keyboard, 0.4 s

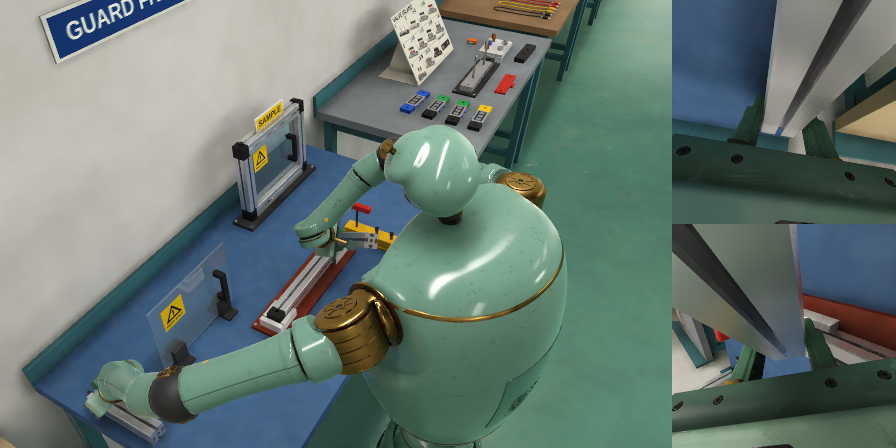R 4 1097 1189, 35 70 62, -12 70 -71, 40. L -559 1177 721, -50 82 27, -49 0 -87, 40. Base. Camera 1201, 0 66 75, 100 1 0

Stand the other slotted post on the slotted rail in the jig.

R> a8 r5 w15 k9 q20 l18 x11 L> r28 x10
